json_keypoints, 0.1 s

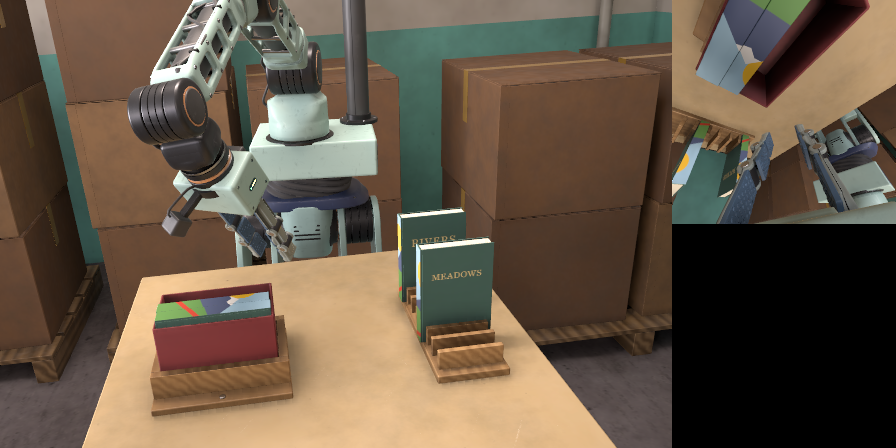R 538 -25 153, -50 28 -82, -46 -89 -3, 40. Base. Camera 1363 83 516, -93 -1 -38, 1 100 -6
{"arm": {"points": [597.4, -58.8, 251.5, 551.5, 1.5, 153.7, 524.0, -51.3, 152.2]}, "base": [0.0, 0.0, 0.000]}

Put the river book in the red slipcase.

{"arm": {"points": [578.0, -47.2, 236.5, 539.2, 32.9, 150.6, 498.4, -10.4, 149.3]}, "base": [-0.1, 0.0, 0.000]}
